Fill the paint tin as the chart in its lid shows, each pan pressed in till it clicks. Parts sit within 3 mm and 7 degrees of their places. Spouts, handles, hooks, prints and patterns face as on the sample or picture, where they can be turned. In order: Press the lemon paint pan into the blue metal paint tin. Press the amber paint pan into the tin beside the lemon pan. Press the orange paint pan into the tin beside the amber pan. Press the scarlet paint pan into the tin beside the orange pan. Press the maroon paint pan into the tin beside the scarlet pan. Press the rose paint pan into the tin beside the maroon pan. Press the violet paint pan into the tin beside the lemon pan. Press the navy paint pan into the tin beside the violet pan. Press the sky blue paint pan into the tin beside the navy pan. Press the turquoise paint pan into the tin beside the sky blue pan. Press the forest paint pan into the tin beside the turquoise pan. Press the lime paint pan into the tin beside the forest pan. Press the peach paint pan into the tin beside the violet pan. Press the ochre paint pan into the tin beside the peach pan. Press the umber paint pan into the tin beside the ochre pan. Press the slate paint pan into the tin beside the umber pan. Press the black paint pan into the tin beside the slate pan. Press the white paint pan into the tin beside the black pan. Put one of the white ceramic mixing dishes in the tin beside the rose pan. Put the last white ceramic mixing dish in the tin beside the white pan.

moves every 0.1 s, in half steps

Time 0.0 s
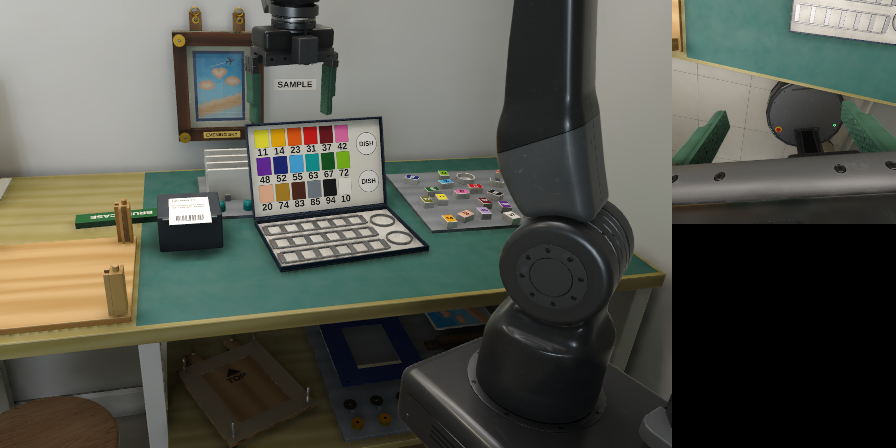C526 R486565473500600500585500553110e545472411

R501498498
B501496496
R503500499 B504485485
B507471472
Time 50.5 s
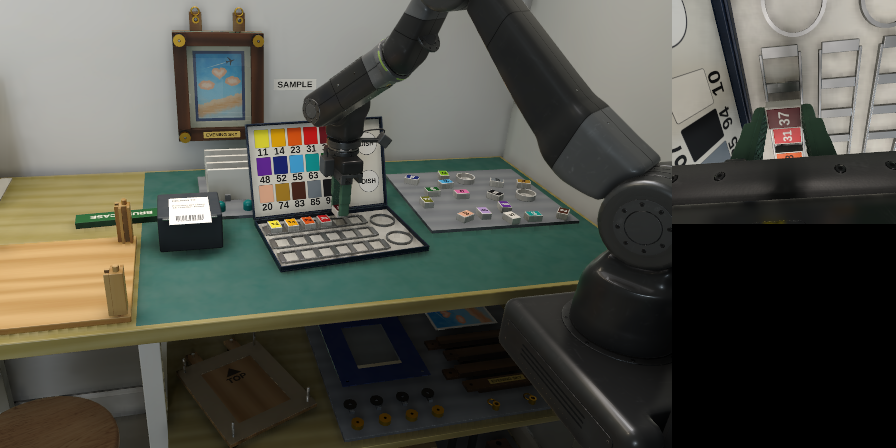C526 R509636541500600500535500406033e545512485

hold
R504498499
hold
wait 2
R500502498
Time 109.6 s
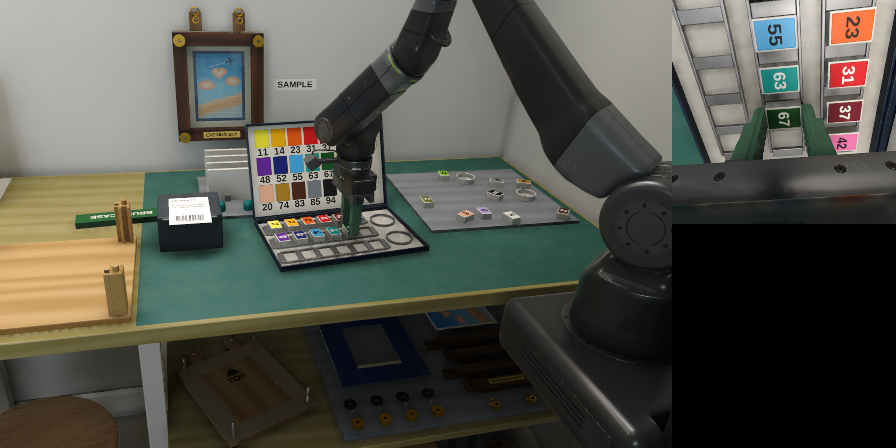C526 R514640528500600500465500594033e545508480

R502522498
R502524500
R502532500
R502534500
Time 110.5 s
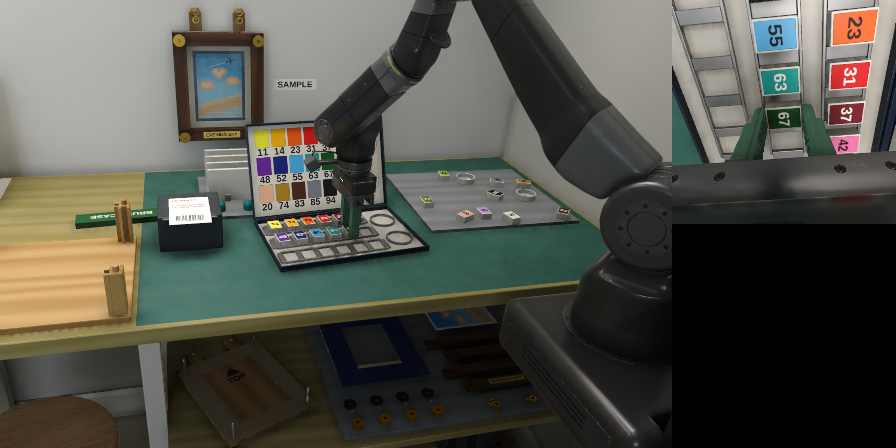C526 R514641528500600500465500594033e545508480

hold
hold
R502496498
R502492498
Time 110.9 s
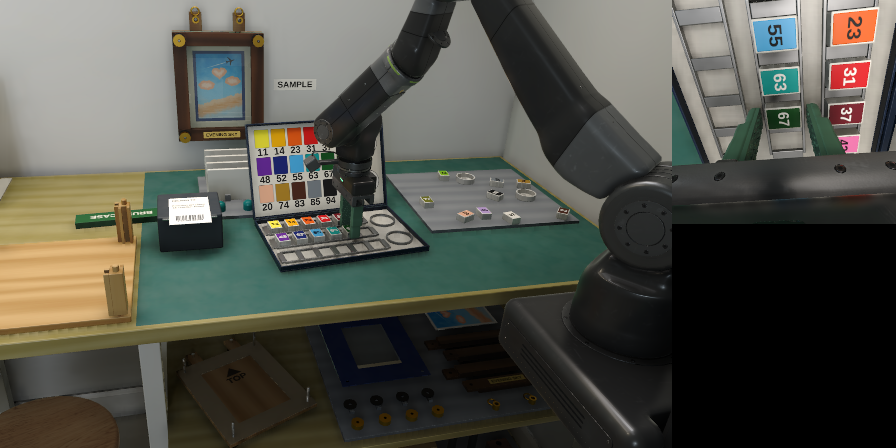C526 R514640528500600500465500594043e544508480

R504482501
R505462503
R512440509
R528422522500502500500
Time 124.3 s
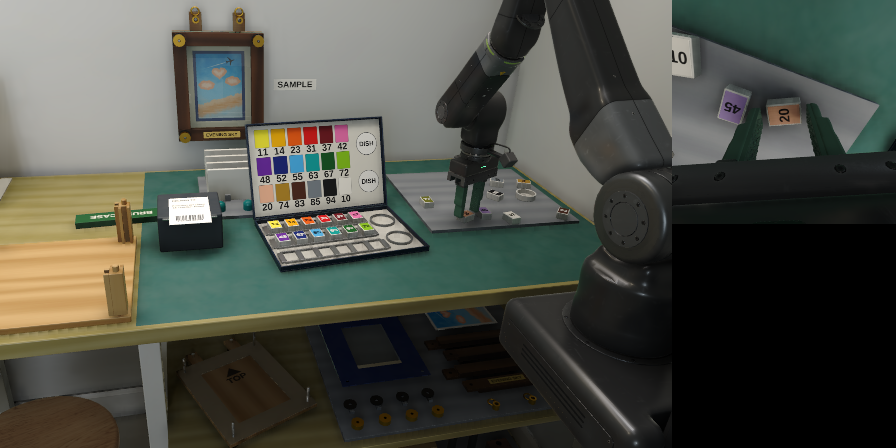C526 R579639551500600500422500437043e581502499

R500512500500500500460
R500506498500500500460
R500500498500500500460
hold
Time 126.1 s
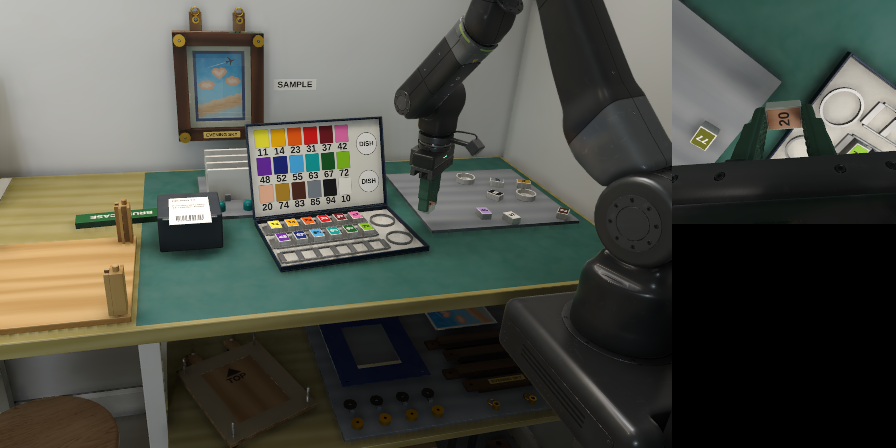C526 R552629536501600500450501413033e567495484

R396500443500460502500
R396500443500460502500
R398498443500460500500
R398498443500460500500
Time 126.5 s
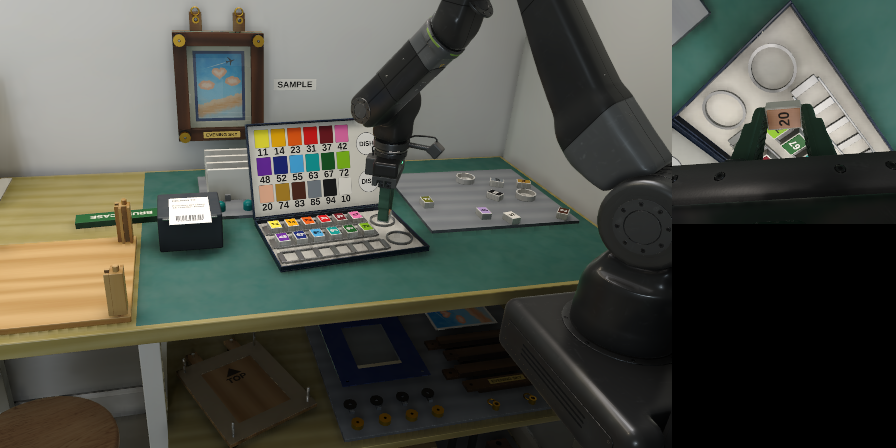C526 R528629524501600501479501402033e555496475

R396500443498460502500
R395504445498460502500
R397508445500460502500
R401512446500462502500
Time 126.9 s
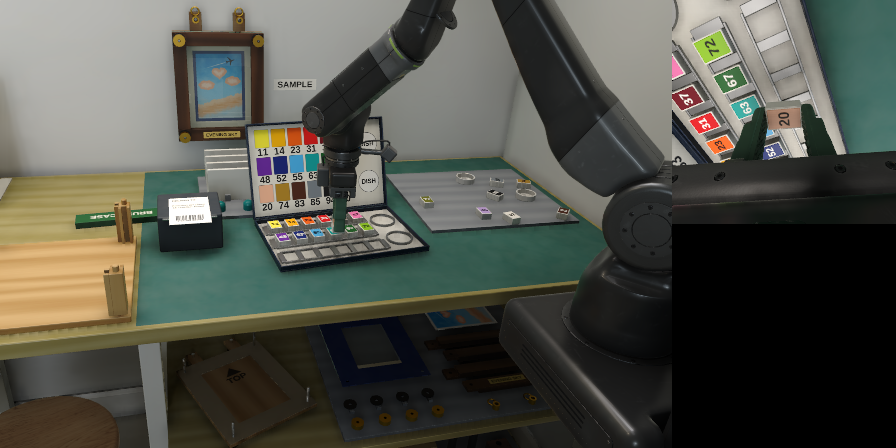C526 R508630513501600500506500400033e544500467

R409518448500464500500
R425518459500470502500
R445516470500478502500
R469510481500488502500
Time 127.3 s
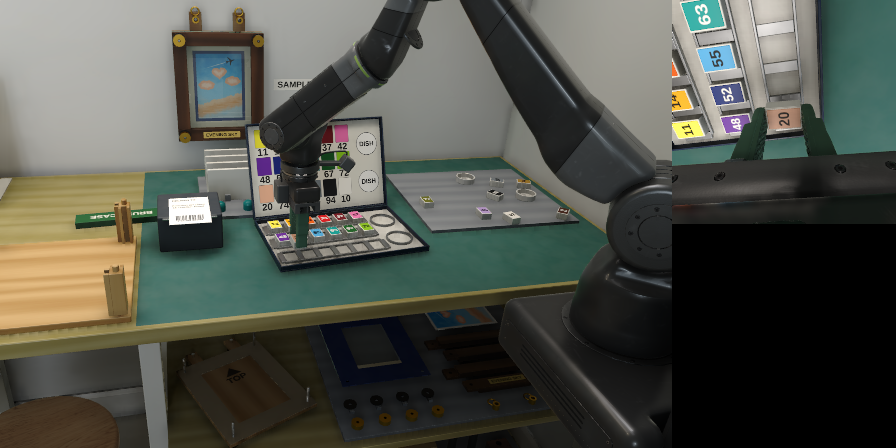C526 R487635503500600500532500405033e534507462

R486502491500494500500
R497498497
hold
hold
hold
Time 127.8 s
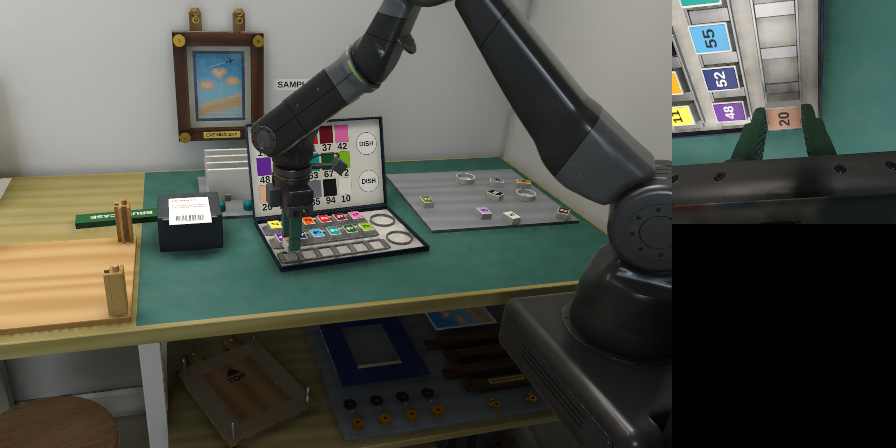C526 R485635501501600500535500406033e533508461

hold
R504498499
hold
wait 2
R502504500
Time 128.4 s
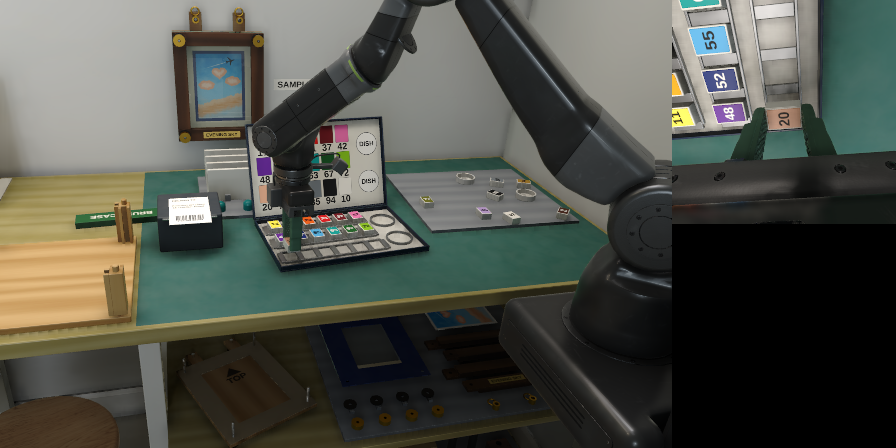C526 R486636501501600500535500406033e533508461

R502510500
R502514500
R502514498
R502514498
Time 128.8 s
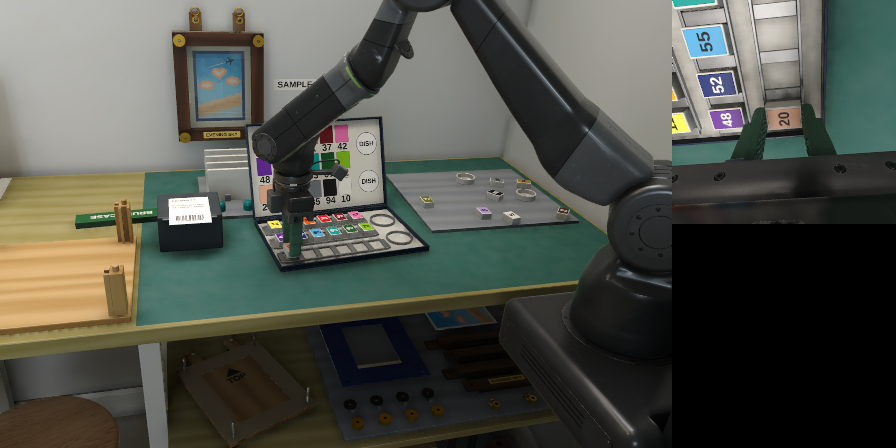C526 R486639502501600500535500406033e531510462

R500514498
R500516498
R502518498
R502524500
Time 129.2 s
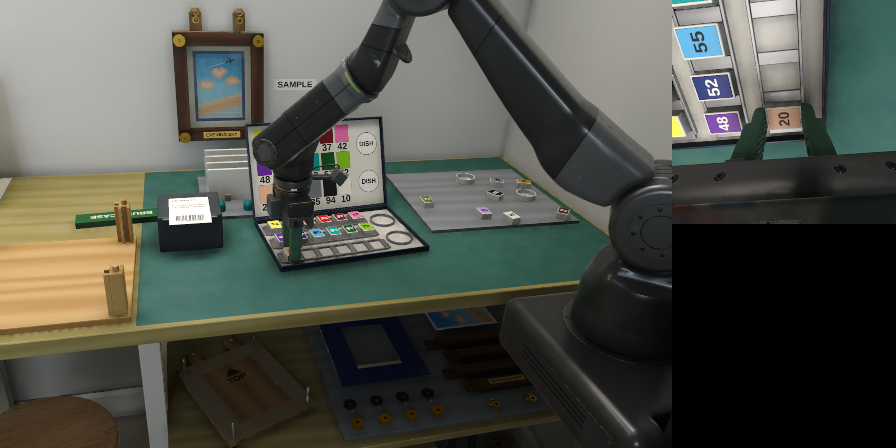C526 R486641502500600500535500406033e530511462

R502532500
R502534500
hold
hold
R502516500
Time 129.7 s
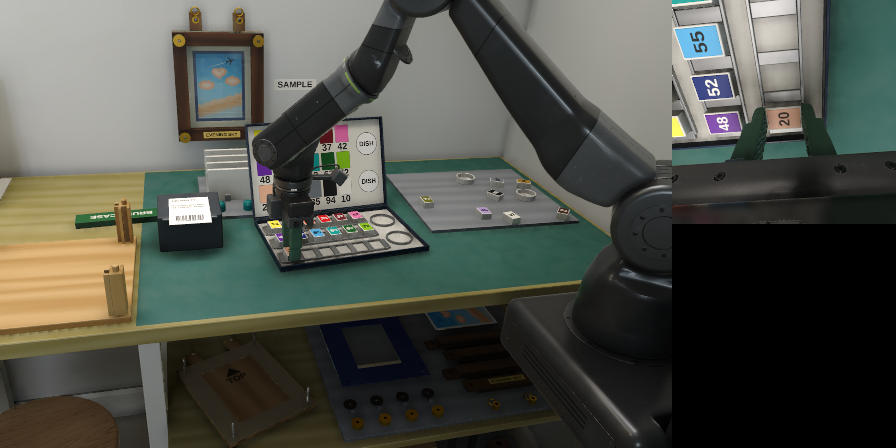C526 R486641502500600500535500406033e530512463

R502502500500500500510
R502500500
R502498500
hold
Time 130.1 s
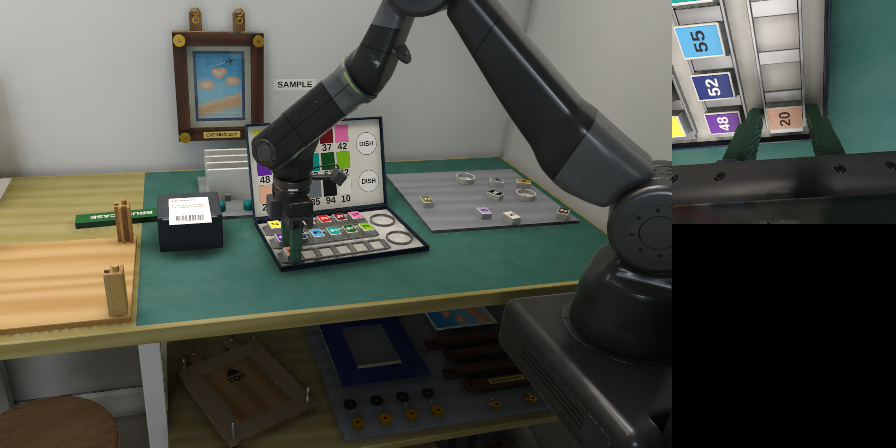C526 R485641502500600500535500406043e530511462

hold
R502492498
R502484498
R506468501
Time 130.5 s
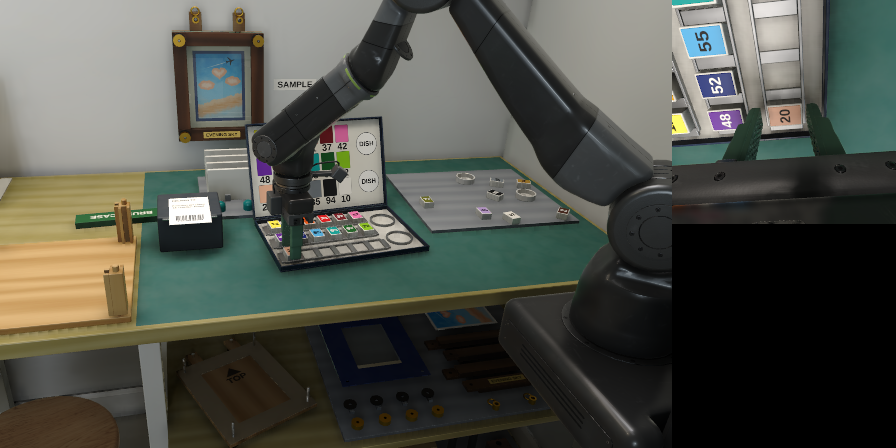C526 R486639502500600500535500406043e531510462

R513454505500498500500
R531454519500494500500
R550462533500488500500
R573478551500484500500
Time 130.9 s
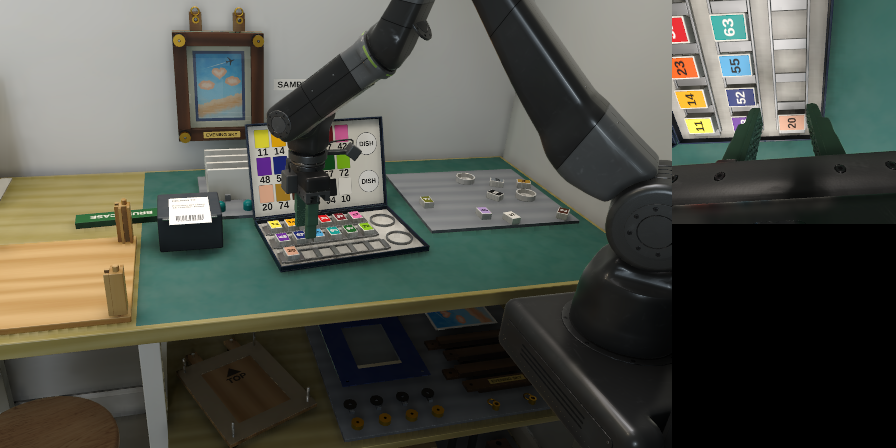C526 R492630506500600500539500408043e538503463

R591490563500482500500
R601498571500478500500
R607498574500476500500
R608498577500478500500
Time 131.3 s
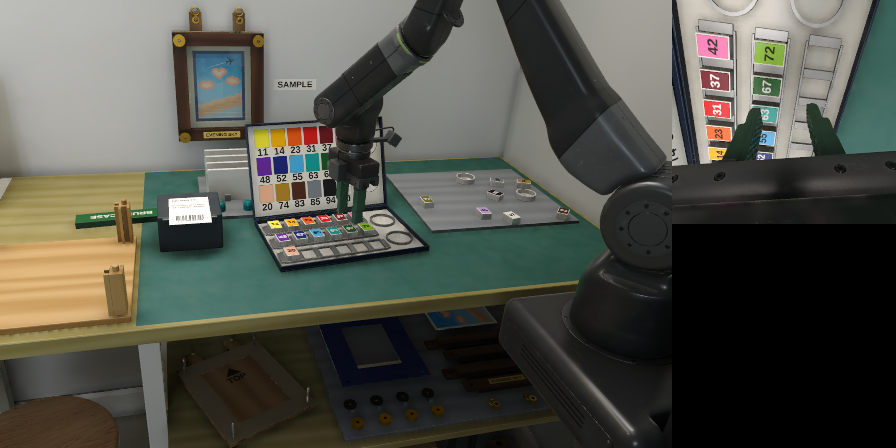C526 R513629521500600500554500416043e548500473

R609498575500478500500
R607500574500478500500
R607500574502478498500
R609498575502476498500
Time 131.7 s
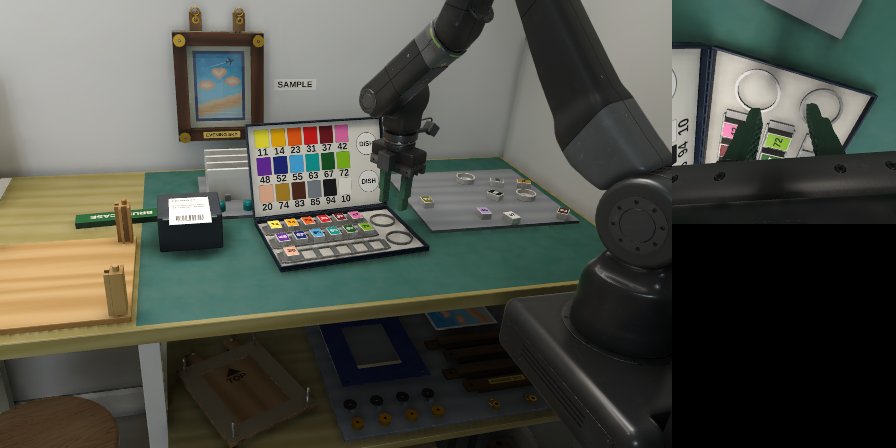C526 R539629540500600500569500427043e560499484

R609498575500476500500
R607498574500478500500
R607498574500478498500
R607498574502476498500
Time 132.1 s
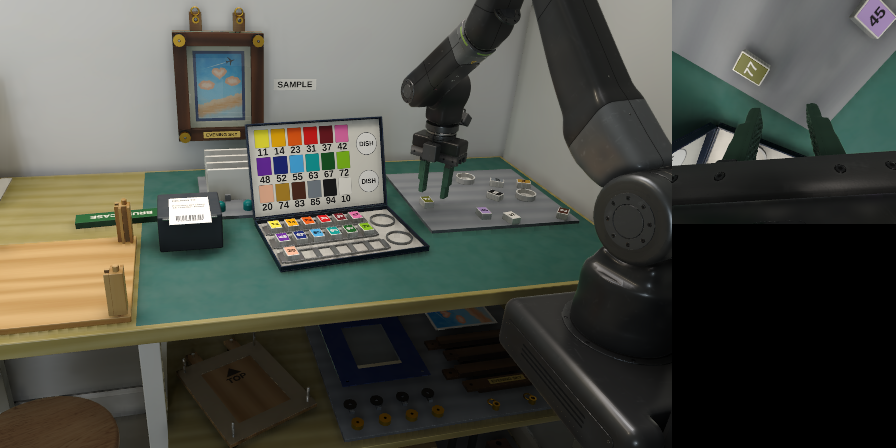C526 R563629557500600499580500441043e573501495

R606498576502476500500
R607500574500478500500
R607500574500478498500
R605498574500476498500
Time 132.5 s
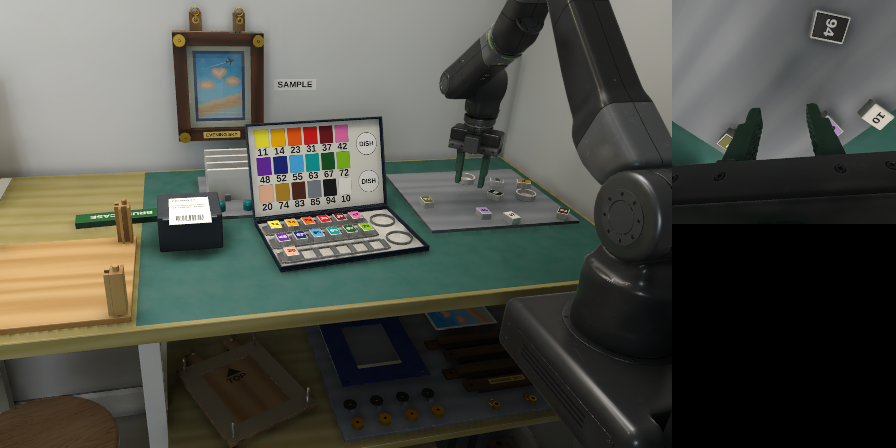C526 R584629572500600500589500454043e586507505

R605498574502476498500
R607502574502478500500
R605504574500478500500
R601508573500478498500
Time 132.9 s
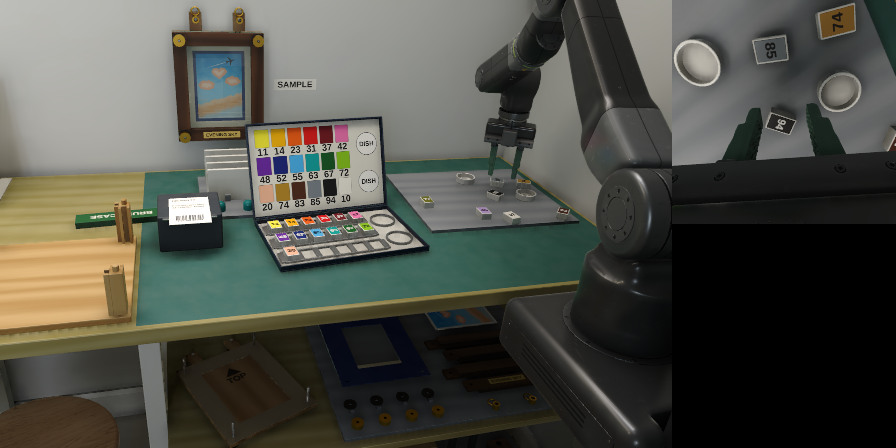C526 R610630591500600499596500472043e599516515

R594512567502480498500
R578512554502484500500
R557510539500488500500
R532506521500492498500
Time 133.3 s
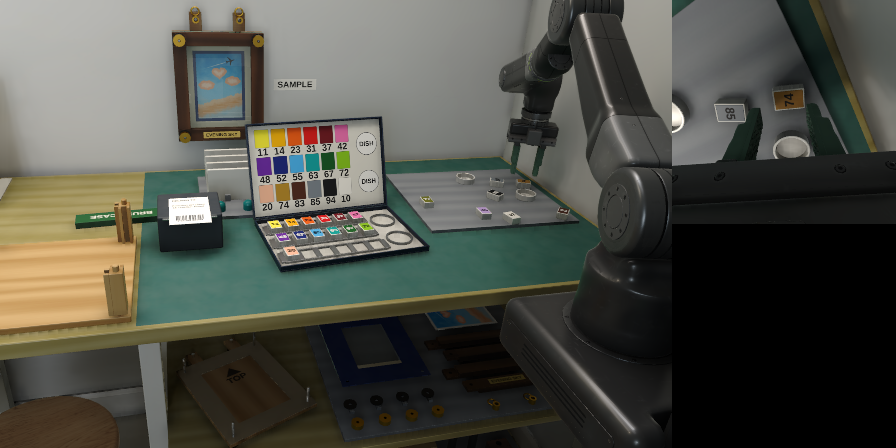C526 R625633602499600500598500483043e608528523

R514502509
R503498503
hold
hold
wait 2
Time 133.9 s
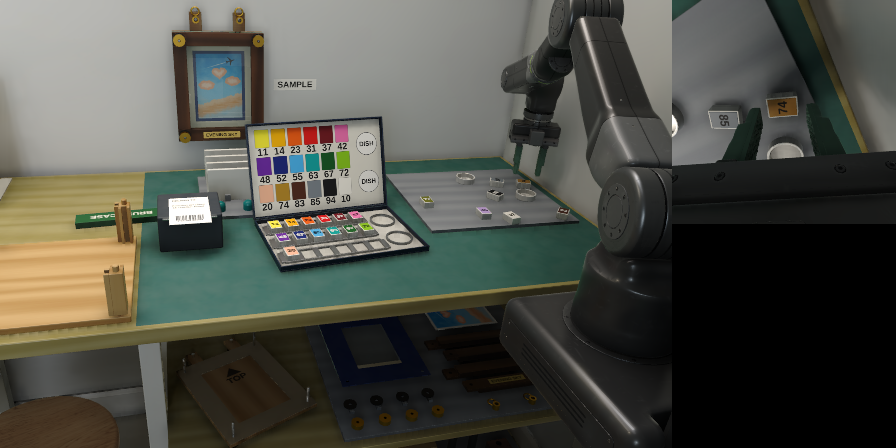C526 R627633603500600500599500484043e609530523

R497498497
R495498497
hold
hold
hold
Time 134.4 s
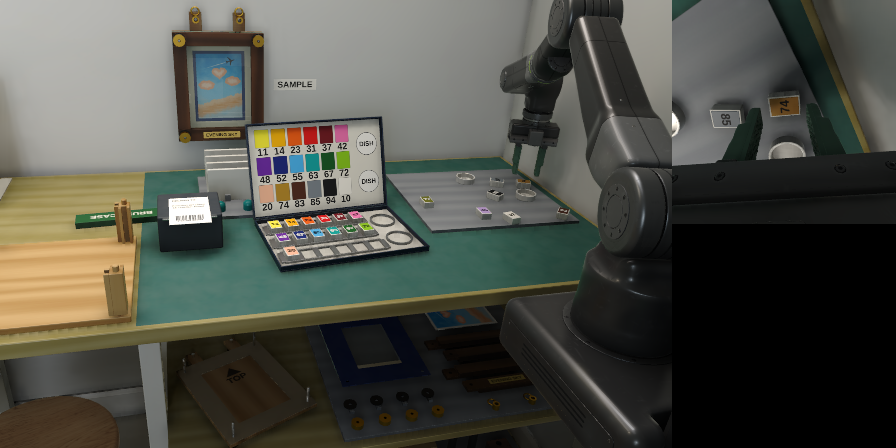C526 R626633603500600500599500484043e609530523

R498506498500498500500
R498514498
R498522498
R500524498
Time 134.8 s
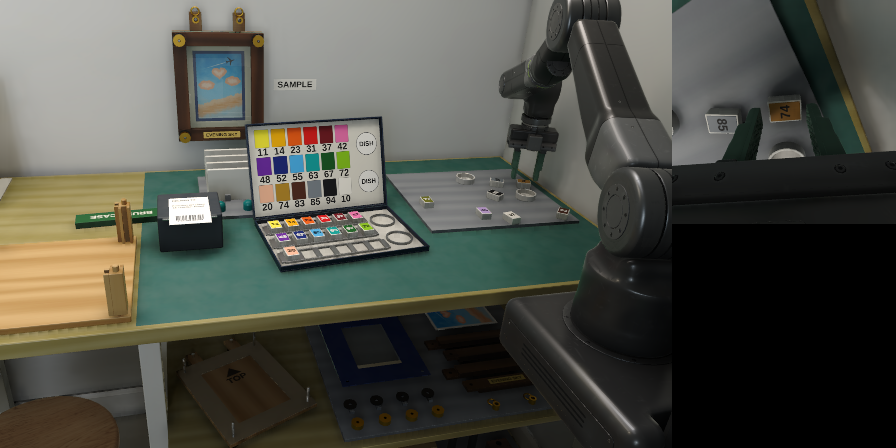C526 R626637603500600500599500485043e609531524

R500520498
R500512498502500500460
R498504498502500500460
R498500498500500500460
